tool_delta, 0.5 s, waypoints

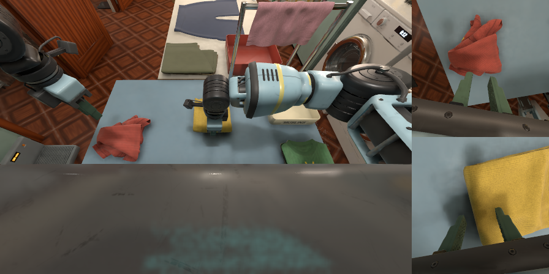R 27 470 287, 0 99 14, 0 -14 99, 52. L -325 315 238, 0 100 1, 90 0 -43, 28. Base. Head 0 63. Camera 1317, 0 89 45, 100 0 0

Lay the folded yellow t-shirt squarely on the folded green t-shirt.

R502505518 L500500500 B500500500
